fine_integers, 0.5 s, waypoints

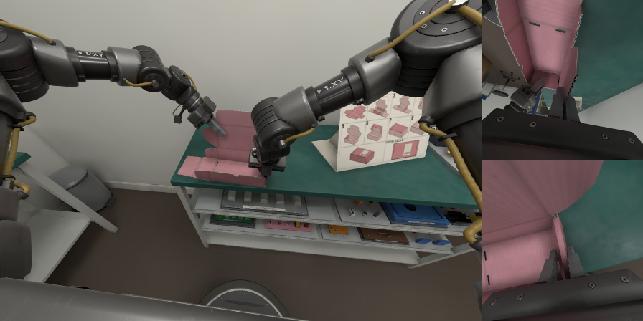R 525 -36 42, 42 -2 -91, -7 -100 -1, 19. L 598 126 143, -3 -64 -77, 100 -6 1, 2. Base. Head 6 46. Camera 130 9 484, 70 7 -71, 11 -99 0
52468,-3619,4220,30559,-1016,6800,1923,59793,12580,14332,18753,17617,-6735,238,0,0,0,1069,7956

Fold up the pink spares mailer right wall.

52435,-3877,4272,30492,-1095,6784,0,59740,12687,13796,18834,17670,-6815,0,-4,0,-4,1072,7954
